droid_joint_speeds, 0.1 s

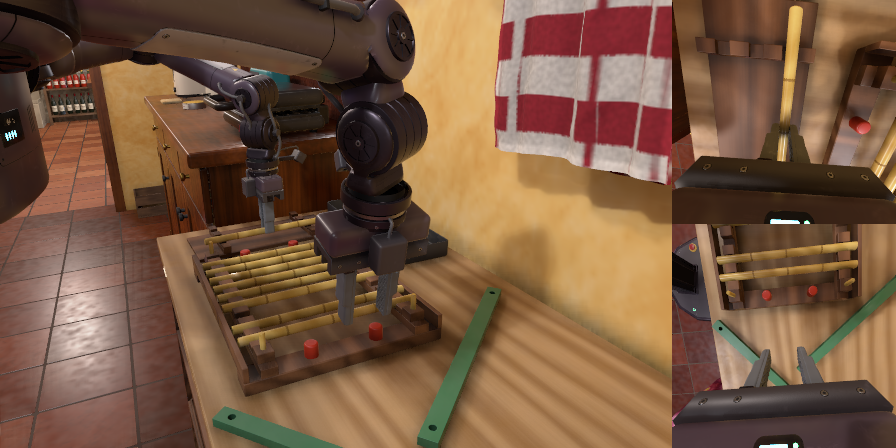R joints 109 49 -116 88 -73 22 30, 529 -259 143, -3 19 -98, 99 17 1, 37. L joints 102 55 -123 98 -67 3 -35, 476 311 43, 0 1 -100, 22 -98 -1, 13. Torso joints 630. Base. Camera 385 -742 430, 21 91 -35, 97 -24 -3

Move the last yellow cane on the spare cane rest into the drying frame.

[0.00, 0.00, 0.00, -0.01, 0.00, 0.00, 0.00, 0.66, 0.19, -0.23, 0.26, 0.19, -0.34, 0.15, 0.40, 1.00, 0.000, 0.000, 0.000, 0.00]
